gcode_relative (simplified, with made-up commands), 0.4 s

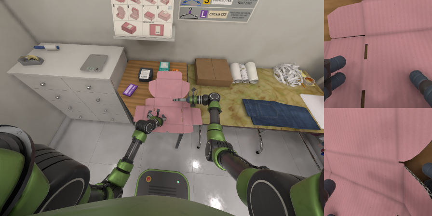R 663 -88 804, 41 63 -66, 39 -78 -49, 110, tips 0 -63 146, 12 62 147, -12 65 146. L 544 85 768, 78 11 -61, -3 -98 -21, 80, tips 0 49 146, 12 -48 147, -12 -49 147. Base. Camera 100 7 1543, 55 5 -84, 9 -100 0

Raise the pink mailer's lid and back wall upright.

T1 G91 G1 X-7.0 Y17.8 Z-13.6 A-5.8 B-8.6 C6.1 S122.3
T1 M100 (thumb) 0.0 -5.5 -0.1
T1 M100 (index) 0.0 4.6 -0.1
T1 M100 (middle) 0.0 6.0 -0.3
T2 G91 G1 X0.0 Y0.3 Z-0.1 A0.0 B0.0 C0.0 S95.5
